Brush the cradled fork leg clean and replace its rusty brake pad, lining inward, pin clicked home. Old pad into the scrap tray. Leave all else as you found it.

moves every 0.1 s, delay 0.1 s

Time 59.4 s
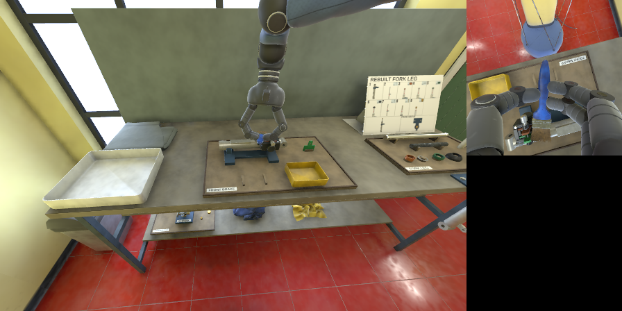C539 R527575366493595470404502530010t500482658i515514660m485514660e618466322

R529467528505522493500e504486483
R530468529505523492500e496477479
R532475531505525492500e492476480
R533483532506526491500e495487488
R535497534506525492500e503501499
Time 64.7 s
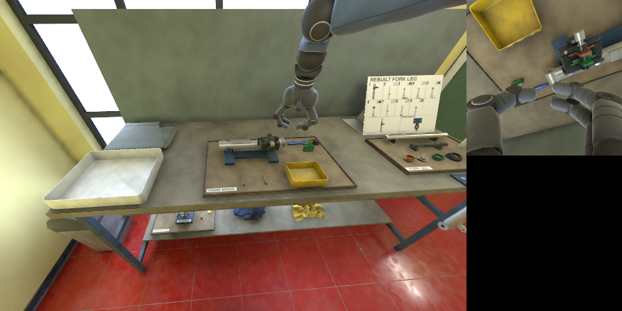C539 R559583394507598520404500530024t500476659i515523660m485522660e633465309

R480497477502472490500e486485494
R480501477502472490500e489491498
R480505477501472491500e500505507
R481507477502473491500e501508509
R481509477502473491500e496502506
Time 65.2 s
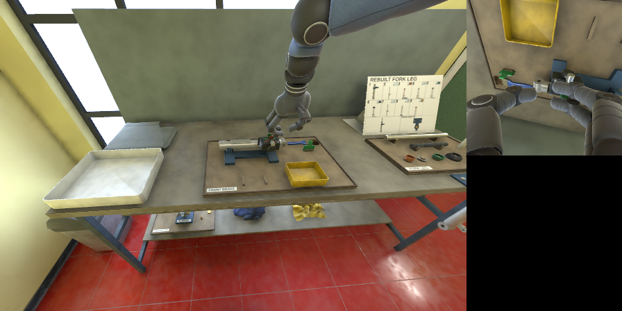C539 R550583382510595529404517478024t500476659i515523660m485523660e629462309

R481508478502474491500e491496503
R485506487501481493500
R491505497500489496500
R496503501500495499500
hold
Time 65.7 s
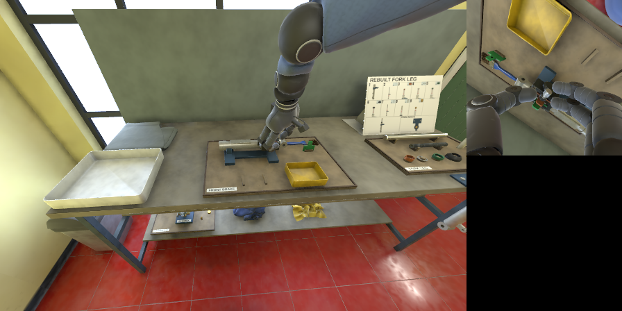C539 R543587376511593535420529447024t500476659i515523660m485523660e624460311

hold
R499498499
R498500500
R498505504
R497511507
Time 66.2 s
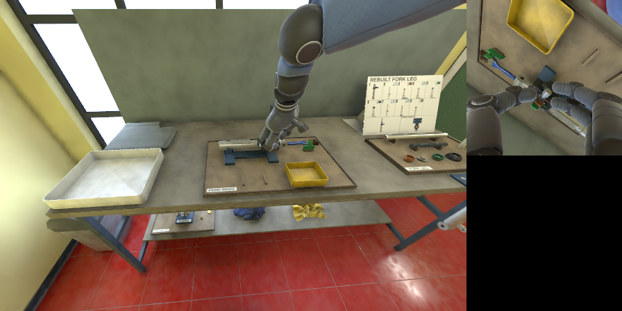C539 R542588376510593535420529447024t500476659i515523660m485523660e624461312

R497513507
R498512504
R499509502
R499507500
R498503500
